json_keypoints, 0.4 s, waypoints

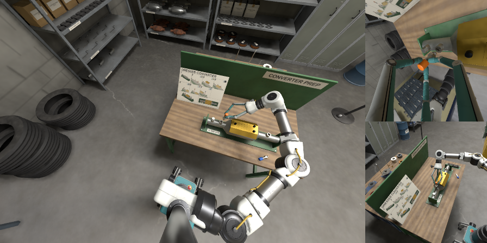R 635 -89 215, -23 64 -73, -67 -65 -36, 19, tips 0 -18 199, 12 6 198, -14 8 199. Base. Camera 98 18 991, 41 19 -89, 41 -91 -1
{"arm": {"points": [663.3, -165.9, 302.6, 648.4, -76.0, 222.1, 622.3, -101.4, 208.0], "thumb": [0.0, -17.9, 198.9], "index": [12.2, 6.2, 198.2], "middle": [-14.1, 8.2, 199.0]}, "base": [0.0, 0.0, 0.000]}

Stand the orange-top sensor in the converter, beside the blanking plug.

{"arm": {"points": [661.4, -158.9, 291.6, 640.2, -73.1, 209.6, 623.9, -88.3, 201.3], "thumb": [-1.0, -6.5, 195.6], "index": [11.6, 4.9, 198.1], "middle": [-3.0, -6.1, 193.2]}, "base": [0.1, 0.1, 0.000]}
